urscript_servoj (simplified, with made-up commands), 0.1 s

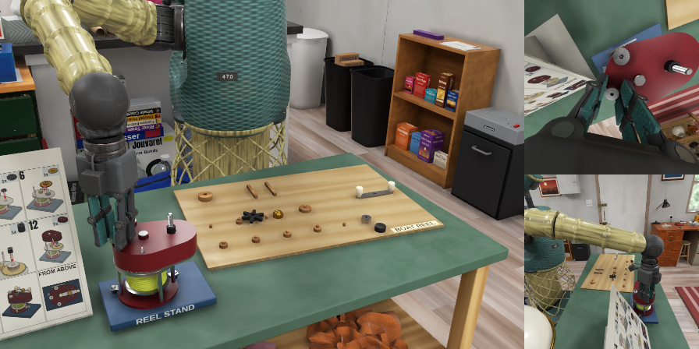R joints 111 20 50 61 -56 -74 -132, 967 -169 155, 0 0 -100, 32 95 0, 24. Torso joints 552. Camera 1755 49 631, -91 3 -42, 3 100 2
servoj([1.9431, 0.3427, 0.8733, 1.0661, -0.9716, -1.2902, -2.3082])
rq_move(200)
set_torso([0.552])

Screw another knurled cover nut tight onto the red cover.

servoj([1.9407, 0.3420, 0.8763, 1.0627, -0.9732, -1.2929, -2.3444])
